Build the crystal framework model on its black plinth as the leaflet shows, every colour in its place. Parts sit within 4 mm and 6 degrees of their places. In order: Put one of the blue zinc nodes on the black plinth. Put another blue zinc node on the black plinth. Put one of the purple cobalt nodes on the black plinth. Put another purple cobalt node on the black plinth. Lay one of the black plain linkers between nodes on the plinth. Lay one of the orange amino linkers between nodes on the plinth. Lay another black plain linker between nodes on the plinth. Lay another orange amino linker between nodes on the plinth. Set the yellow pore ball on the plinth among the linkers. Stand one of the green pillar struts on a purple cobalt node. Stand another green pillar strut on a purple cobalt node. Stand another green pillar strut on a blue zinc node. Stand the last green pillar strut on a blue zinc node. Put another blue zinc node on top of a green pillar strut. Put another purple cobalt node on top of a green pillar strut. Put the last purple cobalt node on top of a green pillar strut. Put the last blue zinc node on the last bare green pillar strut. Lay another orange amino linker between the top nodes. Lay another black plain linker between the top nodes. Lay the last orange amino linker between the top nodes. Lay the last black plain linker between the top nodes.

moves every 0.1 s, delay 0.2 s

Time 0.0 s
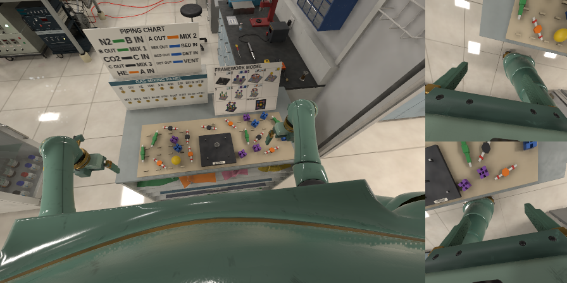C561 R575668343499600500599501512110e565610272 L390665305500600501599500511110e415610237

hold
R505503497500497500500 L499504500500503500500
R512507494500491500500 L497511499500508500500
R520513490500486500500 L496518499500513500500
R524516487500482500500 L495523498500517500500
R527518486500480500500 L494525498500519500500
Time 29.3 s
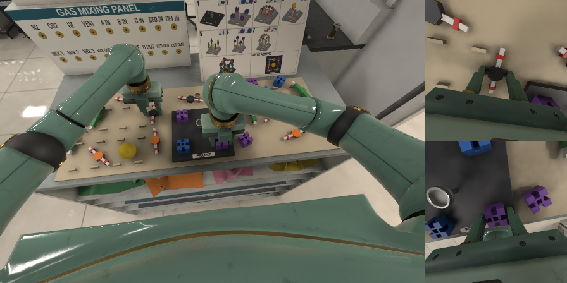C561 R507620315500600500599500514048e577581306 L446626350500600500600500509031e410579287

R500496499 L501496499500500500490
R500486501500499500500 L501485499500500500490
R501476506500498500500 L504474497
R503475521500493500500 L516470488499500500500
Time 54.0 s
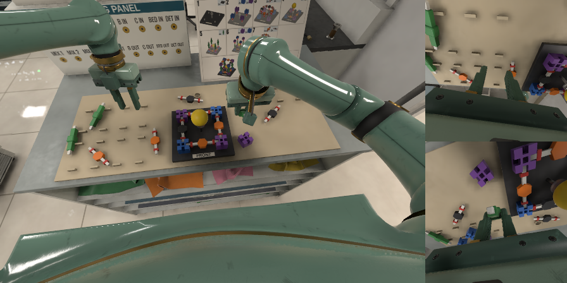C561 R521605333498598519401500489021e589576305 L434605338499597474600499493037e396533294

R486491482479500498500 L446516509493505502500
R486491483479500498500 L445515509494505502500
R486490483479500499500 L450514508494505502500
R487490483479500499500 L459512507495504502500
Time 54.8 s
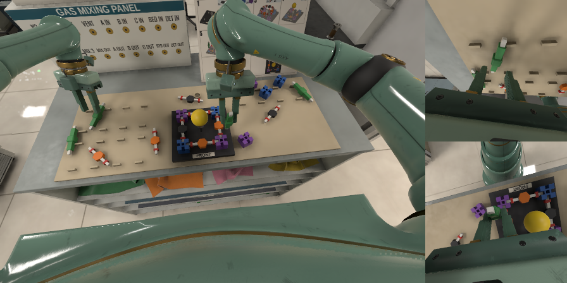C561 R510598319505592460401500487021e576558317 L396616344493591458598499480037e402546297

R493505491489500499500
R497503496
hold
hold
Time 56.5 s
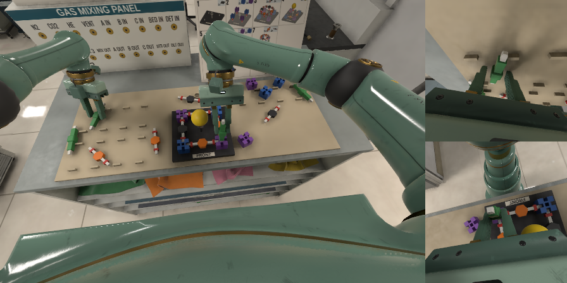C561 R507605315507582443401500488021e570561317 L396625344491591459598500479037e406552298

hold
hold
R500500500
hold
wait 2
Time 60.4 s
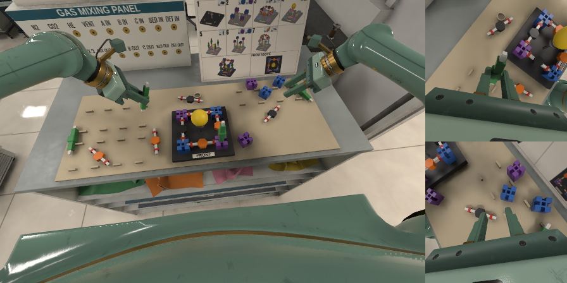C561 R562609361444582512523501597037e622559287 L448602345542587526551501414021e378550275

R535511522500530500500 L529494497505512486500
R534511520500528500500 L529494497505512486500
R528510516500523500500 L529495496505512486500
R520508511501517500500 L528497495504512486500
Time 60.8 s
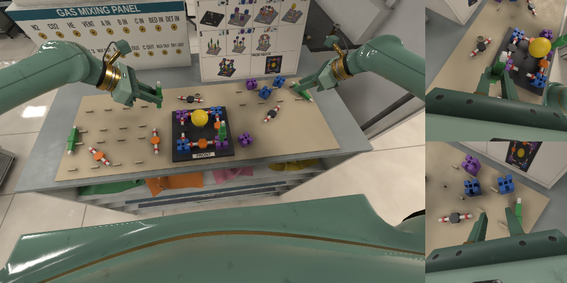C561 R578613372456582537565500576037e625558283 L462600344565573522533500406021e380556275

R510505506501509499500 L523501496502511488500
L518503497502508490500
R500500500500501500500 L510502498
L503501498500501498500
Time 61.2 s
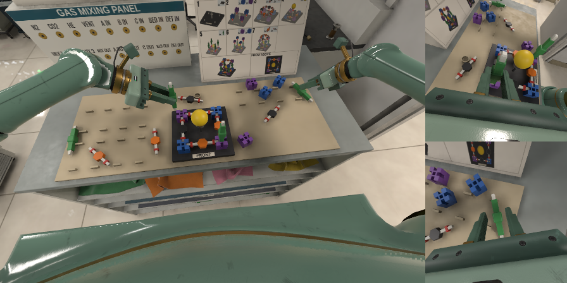C561 R587617377467582547582500557037e625558282 L473599342581558513516500401021e385564277

R500499499500500500500
hold
R499500499
R498504499500499500500 L500500499
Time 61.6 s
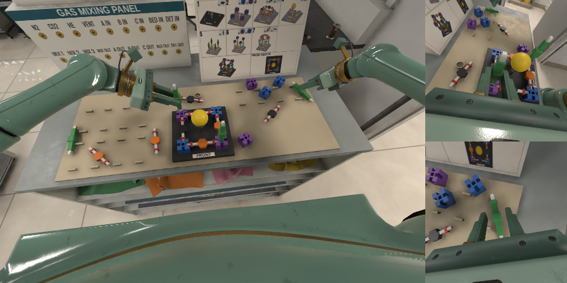C561 R587617377467582547582500557037e625559283 L475599342584553511513500401021e386567277

R498508499500498500500 L501501498500501500500
R498513499 L501502498
R499515500 L501503499500501500500
R500513499 L500505499
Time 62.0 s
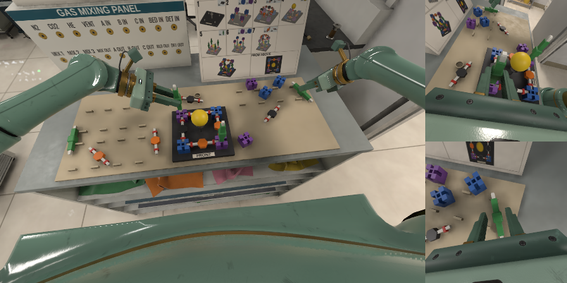C561 R587619377467582547581500558037e624559283 L476600341584553510512500401021e386567277

R500509499 L500507499
R500505500 L500507499
R500503500 L500506500
L500507500
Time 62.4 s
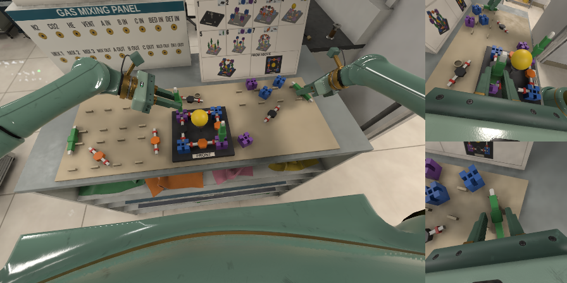C561 R586624377466582547581500558037e623562283 L476602341584553510511500401021e387568277

L500508499
L500507499
L500504500
L500502500
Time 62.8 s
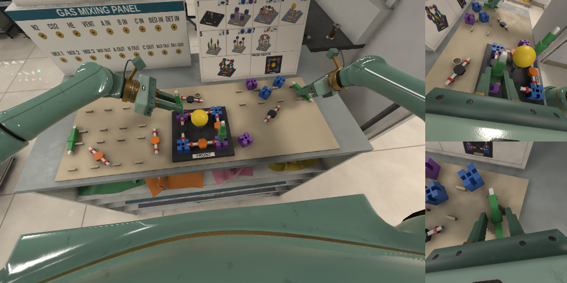C561 R587625377466582547581500558037e623562283 L476605341584553510512500401021e388570277

hold
hold
R500500500500500500463 L500501499500500501513
hold
hold
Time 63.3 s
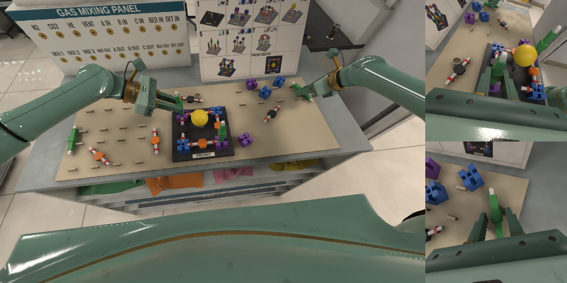C561 R587625377467582547581500558037e623562283 L476606341584553510512500401021e388570277

hold
R500496499 L497498499
R499483499 L486491498500501500500e491491497
R497472499498502499500 L474485496500502502500
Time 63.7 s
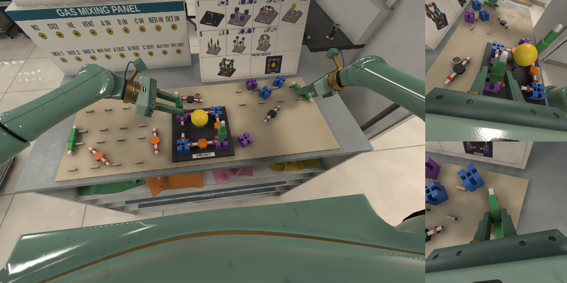C561 R587625377467582547581500558021e623562283 L476606341584554510512500401034e388570277

R492472496495507497500 L468486493500505507500
R486480493492511495500 L469492491499509512503
R483488492490514495500 L472499491499512515500
R482492492489515495500 L474502491500513516500
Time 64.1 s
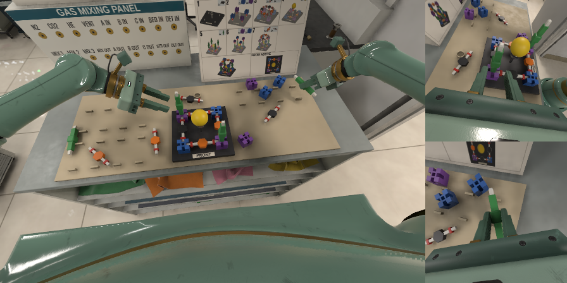C561 R584615376472585545585500553021e625558283 L465601339580559506507501400034e383565275

R482494491488516495500 L474503491501513517500
R481493491488516495500 L474504490501512517500
R480494490488515496500 L474504491502512517500
R480494490487515497500 L474504491502513517500
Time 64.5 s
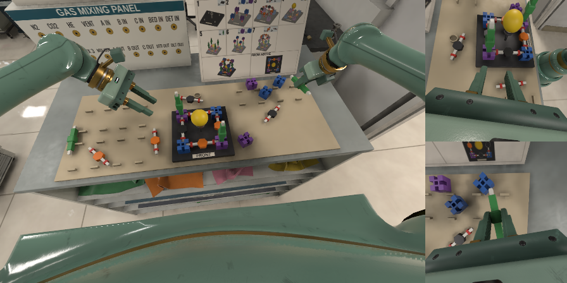C561 R578612373486592537593500536021e621556289 L456602336567574495491501400037e382558276

R480494490487516499500 L474504492503513517500
R480494489487516499500 L474504492504512517500
R480494489487515499500 L473504492505512516500
R479493489487515500500 L473504493506513516500
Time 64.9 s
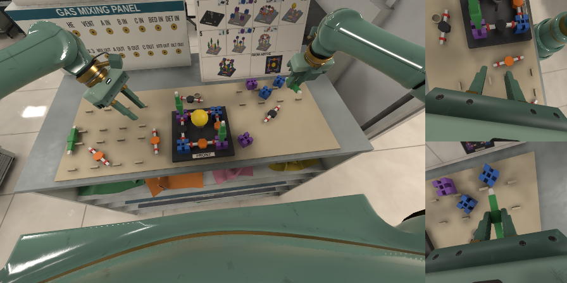C561 R569610368497598520599500512021e614555297 L444604332544589487472500404037e381553277

R478493489487516501500 L473504494506513515500
R478493489487516502500 L474504494507512515500
R478493490488515503500 L474503493508512515500
R478493490488515503500 L474503494508512515500
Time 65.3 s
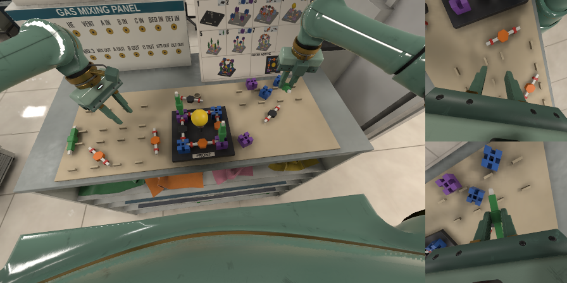C561 R561607364500600502599500489021e607552305 L432606329521597490455500411037e379550276

R477493489488515504500 L474504495508512514500
R477493489488515504500 L474504495509512513500
R477495490488515505500 L475504495510512513500
R477496490488515506500 L475504495511512513500e489498482
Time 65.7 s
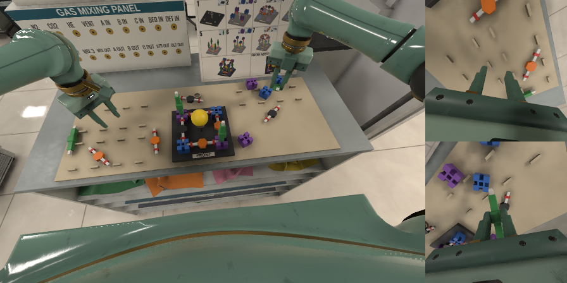C561 R552604359495599485595500468021e600549310 L421608327500600500440500420037e376548272

R477497490489515507500 L475504495511512512500
R477497491490515507500 L475503496512512512500
R476497491490516507500 L475504496512512511500
R475497491490516508500 L475504496512512511500
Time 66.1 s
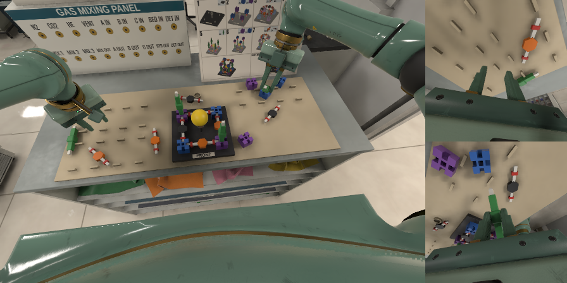C561 R542603355482594471585500448021e595548313 L411609326484597518427500432037e371548264

R476497492490515509500 L476504496513512510500
R476497492491515509500 L477504497514512509500
R476497492492515510500 L477504497514512509500
R476497493492515510500 L476504496515513508500
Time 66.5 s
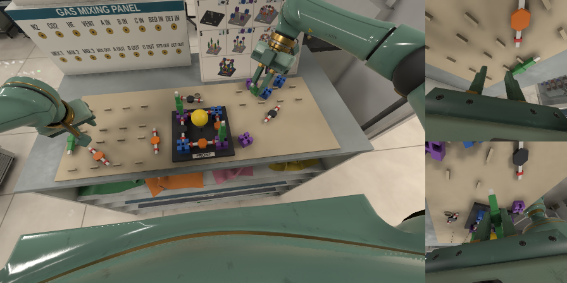C561 R532602352465586463572500430021e594550313 L401611324475589538416500445037e367549253

R476497493493515511500 L477504496515513507500
R476496493494516511500 L477503496515512507500
R476496494494516512500 L478504497516512506500
R477496495494515512500 L479504496516512506500
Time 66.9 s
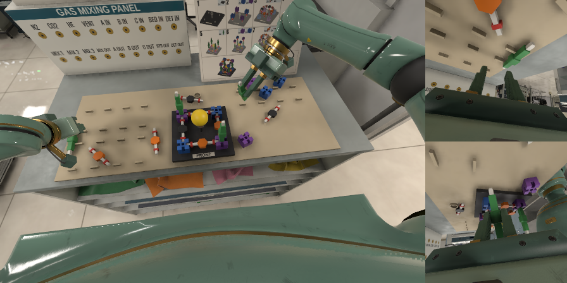C561 R522600349445576464555500416021e595553312 L392613323475576560408500461037e364546238

R476496495495515512500 L482504496513511504500
R476496495496516512500 L487504497510508503500
R477498495497516513500 L493503498506504502500
R478499495498515513500 L498501499
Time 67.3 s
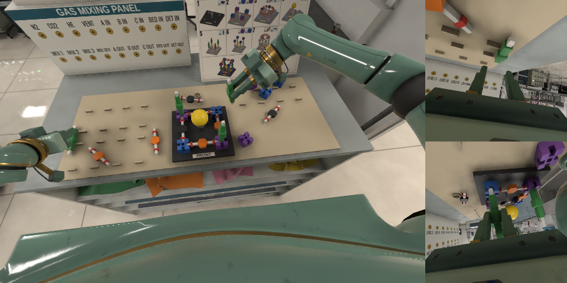C561 R512599347427563473535499406021e599559308 L384615322481561577403500476037e363542228

R482502496498512511500
R486503497499509508500
R492503498500506505500
hold
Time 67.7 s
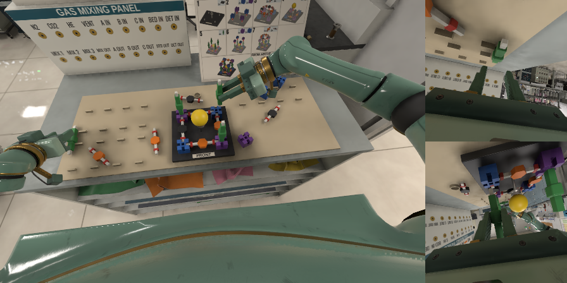C561 R503599345414549486516499401021e603565303 L383615322482558580402500478037e362542227

hold
L500500500
R500500500500499500500 L502504500500501500500
R499501499 L504509501
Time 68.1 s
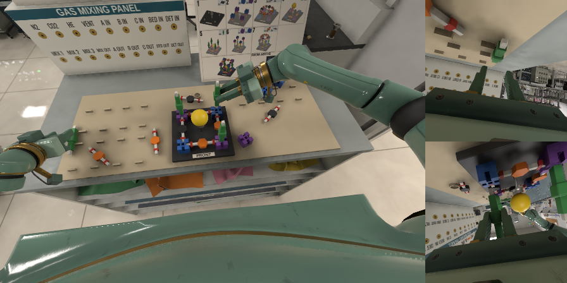C561 R502600345412546489512500401021e603568301 L383615322482557580402500478037e362542227

R499501498500498500500 L503514501
R499502498 L502517500
R500504499 L500515499
R500506499 L500511499
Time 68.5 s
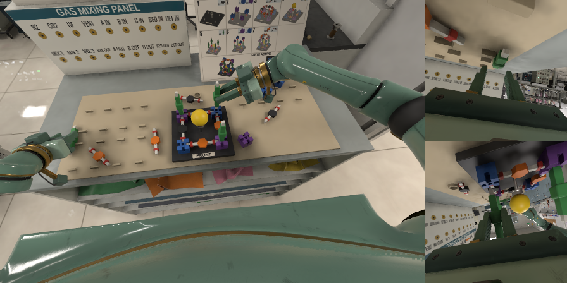C561 R502600344412547488514500401021e603568302 L384620322483557580402500479037e363544229

R500506499 L500507499
R500506500 L501504500
R500507500
R500508500 L500500500
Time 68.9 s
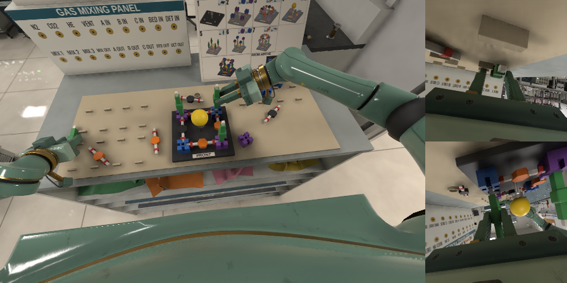C561 R501602344412546487514500401021e602569301 L384624322483558580402500479037e363546231

R501507500
R501505500
hold
hold
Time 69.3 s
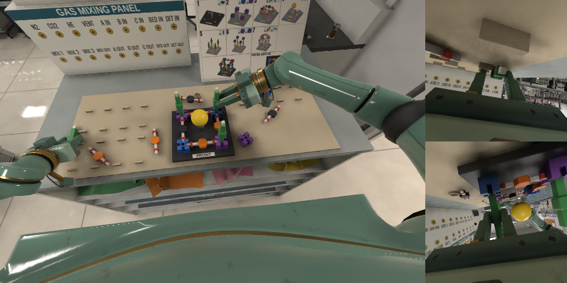C561 R502605344412546487514500401021e601570301 L384624322483558580402500479037e363547231

R500501500500500499513 L500499500500500500463
hold
hold
R500499499
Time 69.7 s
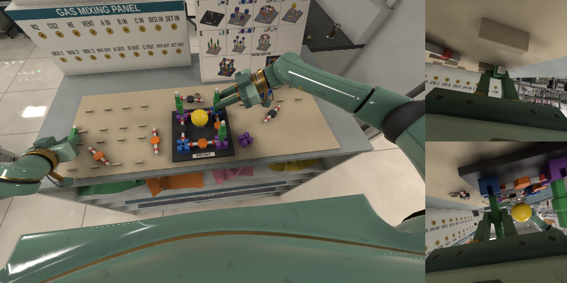C561 R502606344413547487514500401034e601571301 L384624322483558580402500479021e363547231

R502498499 L500497499
R513493502 L501485499
R526488505501498498500 L505472499498500499500
R537489513502493492500 L517470499492500498500
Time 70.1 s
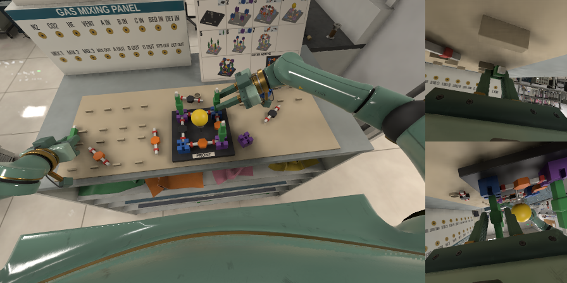C561 R502606344413547487514500401034e602570301 L384624322483558580402500479021e363546231

R543494520503488485517 L530476499486501497500
R545501526504485480500 L539485498482501496500
R544506529506483478500 L544489497480501495500
R544508530508482477500 L546490496479501495500
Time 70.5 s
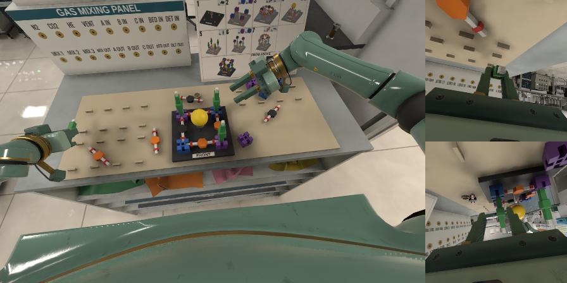C561 R518603351422559480526501403051e604564303 L392613322485568572402500480021e362542229

R545509530509482477500 L546490495479501495500e506508540
R546510531511482477500 L545491495479501495500
R545512532513482478500 L545491495479501496500
R545513533514482479500 L545492495479501496500
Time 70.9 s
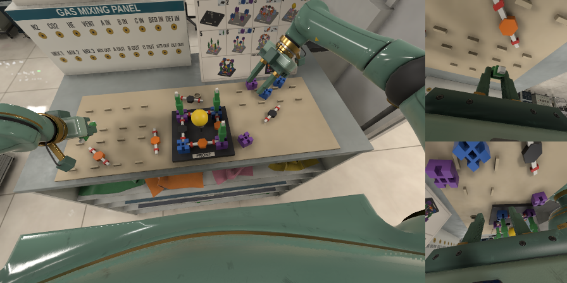C561 R536607364450582472549500413051e594555312 L410609320491586550402500481021e364546241

R545513534515483480500 L545491495479501496500
R545513534516483481500 L545492495479501496500
R544513534517483482500 L545493495479501497500
R536513529515485486500 L544493495479501497500
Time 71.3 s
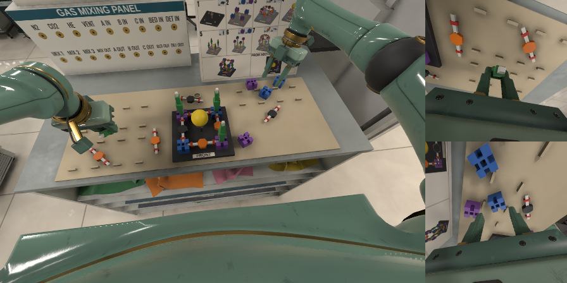C561 R554612378480596482569500428051e583551317 L428605318497597522401500483021e370548261

R527512522512489489500 L544493494479501496500
R515508512507494494500 L544493494480501496500
R505503505 L544493494480501496500
R500500501502499499500 L544492495480501497500
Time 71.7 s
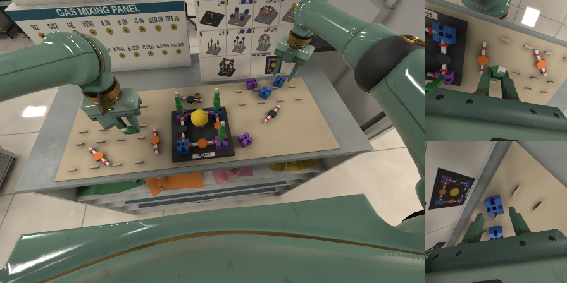C561 R568617388499600498581500442051e579551318 L446603315501600492401500485021e381546280

L544492494480501497500
L544492494480501497500
L542493494480501496500
L536497496483500497500
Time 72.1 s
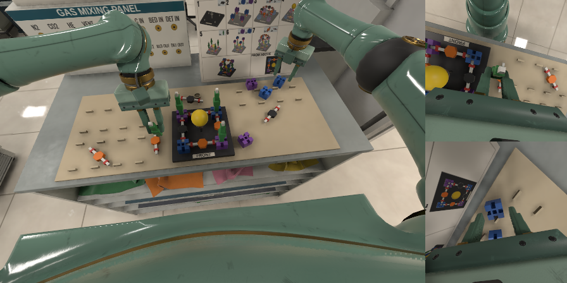C561 R568618389500600500582500443051e580551318 L464600313504593464401499487021e397544294

L528501496487500498500
L516502497493500498500
hold
hold
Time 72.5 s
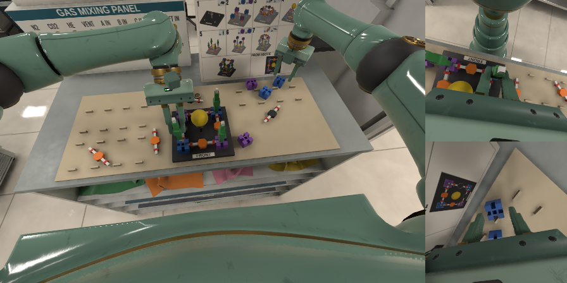C561 R568618389500600500582500443051e579551318 L478599312507582443401500488021e413545302

hold
R499503501 L499501498500501500500
R498508501500501500500 L498504497
R497512500 L498508497
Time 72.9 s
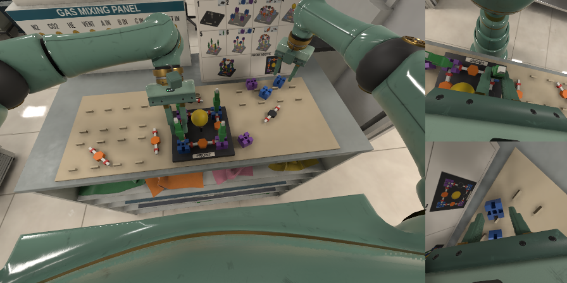C561 R568618389500600500582500443051e580551318 L478599312508582443401501487021e414545303

R498513500 L499510498
R500511500500500500500 L500509499
R500508500 L500507500
R500505500 L500507500
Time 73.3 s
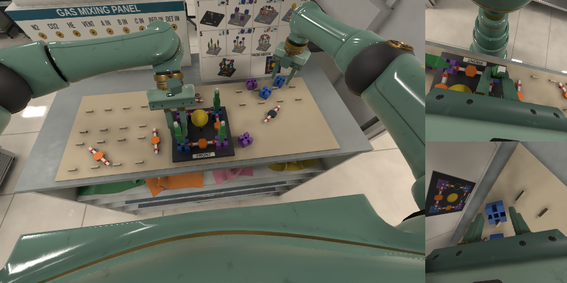C561 R567622389500600500582500442051e576553319 L478602311507582443401501488021e414547302

L499507499
R501501499 L499507499
L500505499500500501500
L500503499
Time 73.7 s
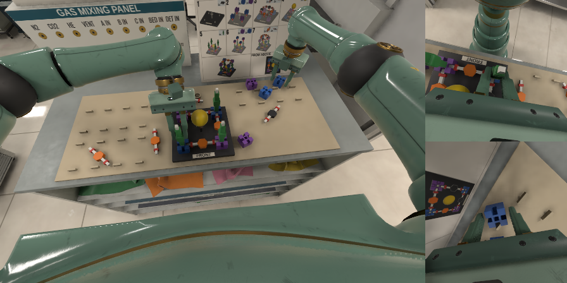C561 R567625390500600500582500442051e573554319 L478606311507582443401501488021e414550302

hold
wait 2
L500500500500500500500
hold
hold
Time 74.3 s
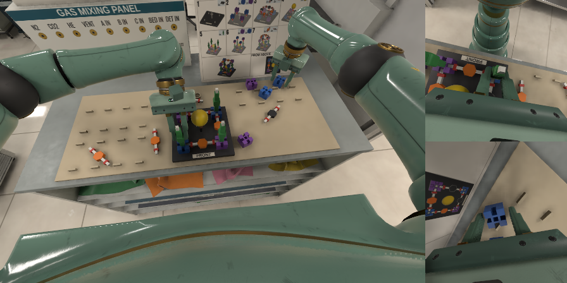C561 R567625389500600500582500442051e573554319 L478607311507582443401500488021e414550302

hold
R500499500
hold
hold
hold
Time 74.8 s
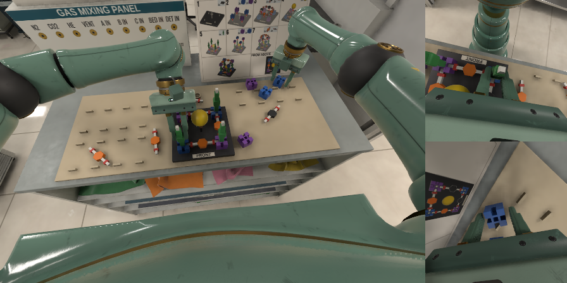C561 R567625390500600500582500442051e573554319 L478607311507582443401500488021e414550302

R500499499500500500460 L500500500500500500513
R500499499500500500460
R500500500500500500463
L500499499
